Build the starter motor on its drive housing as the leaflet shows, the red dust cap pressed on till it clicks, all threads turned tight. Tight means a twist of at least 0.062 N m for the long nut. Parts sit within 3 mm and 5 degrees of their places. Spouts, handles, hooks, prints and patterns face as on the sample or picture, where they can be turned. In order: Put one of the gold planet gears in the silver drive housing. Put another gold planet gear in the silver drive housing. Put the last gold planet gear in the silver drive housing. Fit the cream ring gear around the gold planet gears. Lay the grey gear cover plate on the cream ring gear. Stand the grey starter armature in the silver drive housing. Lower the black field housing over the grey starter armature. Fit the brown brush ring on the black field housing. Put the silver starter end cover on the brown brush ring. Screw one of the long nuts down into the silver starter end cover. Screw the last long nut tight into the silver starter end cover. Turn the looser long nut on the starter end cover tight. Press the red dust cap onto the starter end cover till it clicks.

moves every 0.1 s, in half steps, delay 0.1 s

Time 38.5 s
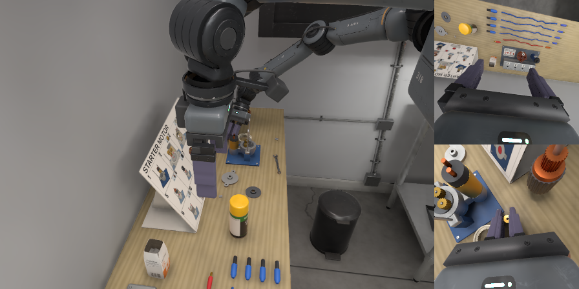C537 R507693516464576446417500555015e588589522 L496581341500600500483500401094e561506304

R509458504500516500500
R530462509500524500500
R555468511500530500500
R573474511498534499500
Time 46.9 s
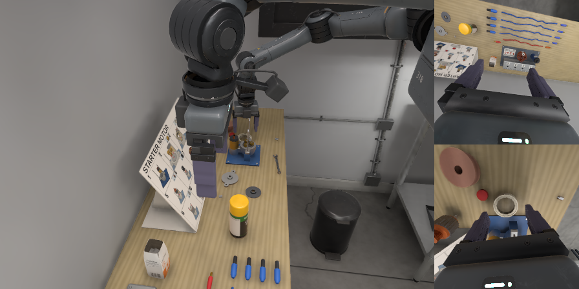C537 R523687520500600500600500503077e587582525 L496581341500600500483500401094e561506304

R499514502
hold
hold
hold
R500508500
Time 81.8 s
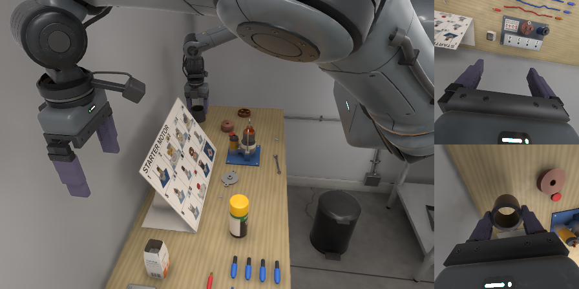C537 R475671540500600500598500479062e541571532 L449581343500600500484500401094e514506305

R571454435500522500500e568480542
R574456434498522499500e564480534
R574456434498522499500
R574456434498524499500
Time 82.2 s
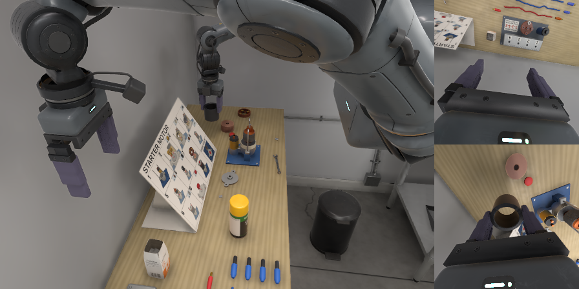C537 R491662526500600501593501463062e557566541 L449581343500600500484500401094e514506305

R571456435498524499500
R574456434498522499500e537484513
R574456434498522499500e529476510
R573458436498524499500e525470510
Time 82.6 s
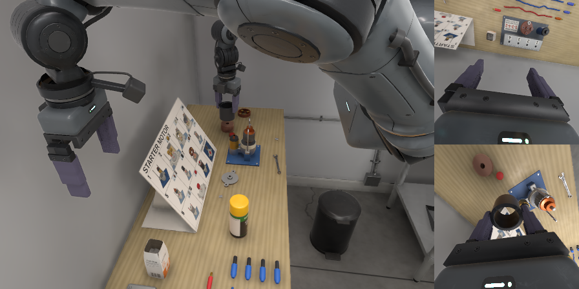C537 R507652511500600500585500447062e568563545 L449581343500600500484500401094e514506305

R567462441498522499500e517470504 Le499500502
R558470447500518500500e511472502
R543490462500512500500e503480499
R527512475498508499500
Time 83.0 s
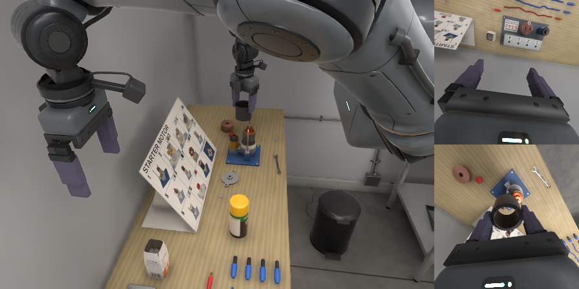C537 R523644497499600500575501433062e572556546 L449581343500600500484500401094e514506305

R513536487
R505552496
R500546500
R499530502
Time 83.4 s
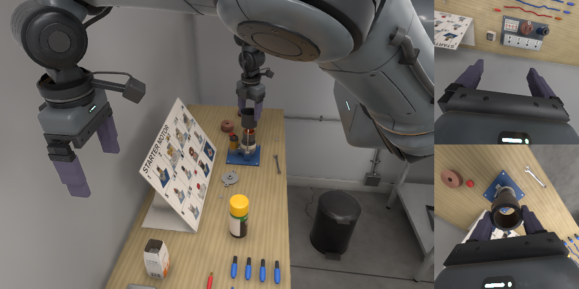C537 R525652494500600500573500432062e571559546 L449581343500600500484500401094e514506305

R499512502
R500502500
hold
R500496500
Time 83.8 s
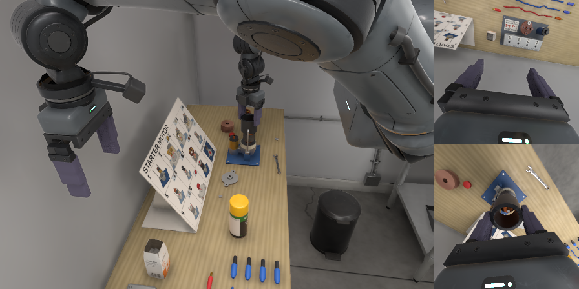C537 R525657495500600500573500432062e570560546 L449581343500600500484500401094e514506305

hold
R500498500501502498500
R500500500
R500506500
R500512500
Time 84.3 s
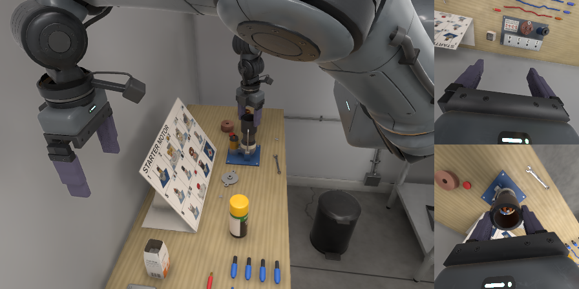C537 R525657494500600500572500431062e569561545 L449581343500600500484500401094e514506305

R498518499
R499522502
R499530502
R500534500
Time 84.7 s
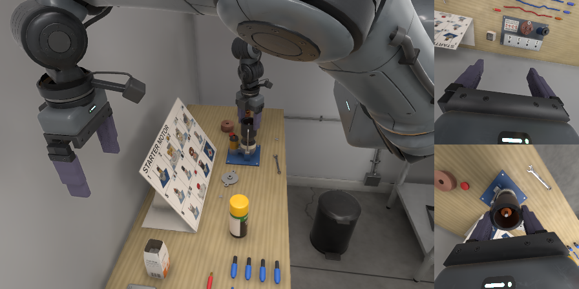C537 R525662494501600500572500431062e568562545 L449581343500600500484500401094e514506305

R500528500
R502518501e494502498
R499514502e492500497
R499510502e496500499
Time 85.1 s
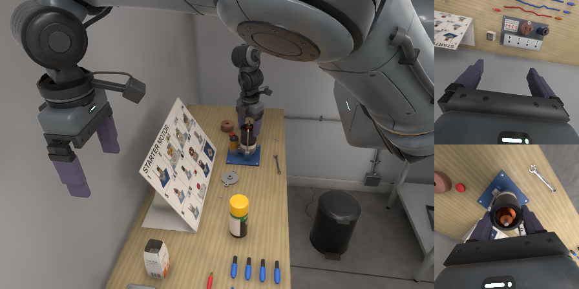C537 R525669494500600500572500431062e565564544 L449581343500600500484500401094e514506305

R500504500
R500500500
hold
hold
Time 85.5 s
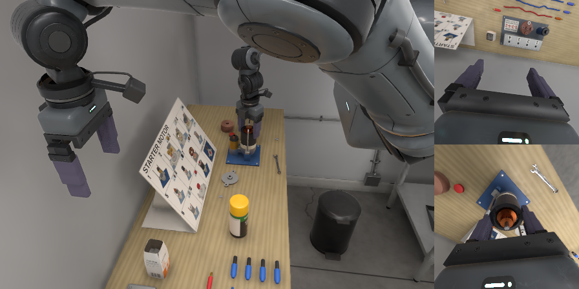C537 R525671494500600500572500431062e565565544 L449581343500600500484500401094e514506305

R500500500500500500510
R500500500500500500507
hold
hold
hold
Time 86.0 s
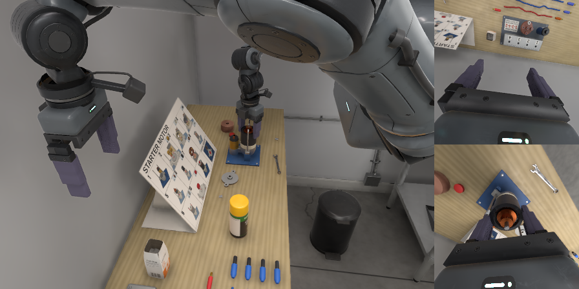C537 R525671494500600500572500431067e565565544 L449581343500600500484500401094e514506305

hold
hold
hold
R500490500
R500478500
